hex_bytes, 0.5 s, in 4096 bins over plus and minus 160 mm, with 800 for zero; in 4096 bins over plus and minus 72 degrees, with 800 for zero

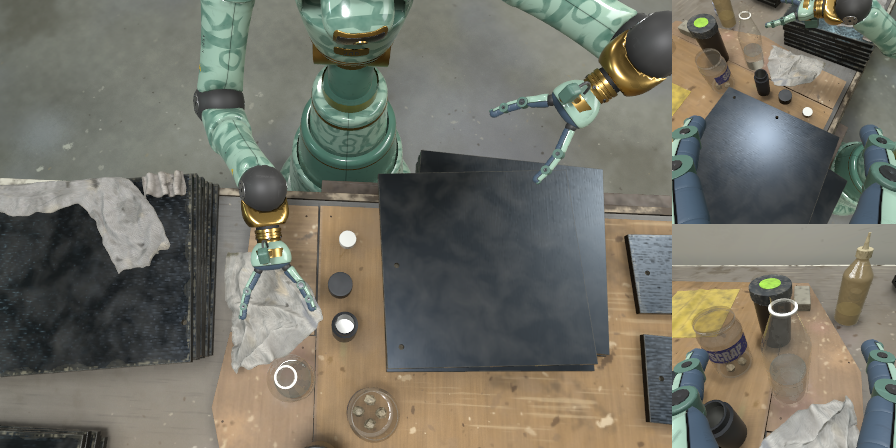R -86 749 110, 11 31 -94, -99 0 -12, 83, tips 0 -50 96, 0 49 97. L 219 580 285, -69 63 -35, -43 3 90, 83, tips 0 50 96, 0 -49 97. Camera 978, 0 95 30, 100 0 0

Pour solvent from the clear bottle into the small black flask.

6E07F9960800800800000800800800800800800803804801800800800000800800800800800800
